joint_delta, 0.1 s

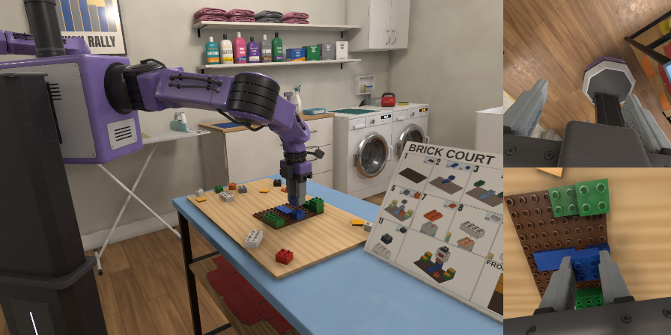R joints 102 113 56 108 54 82 15, 295 -563 74, 1 0 -100, -65 -76 -1, 31. L joints 153 49 37 102 -23 -102 65, 478 292 387, 0 0 -100, 0 -100 0, 94. Torso joints 815. Camera -642 -679 444, 93 25 -27, 24 -97 -6

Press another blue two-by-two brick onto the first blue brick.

R495526494505493492516469 L499499501499499501499500
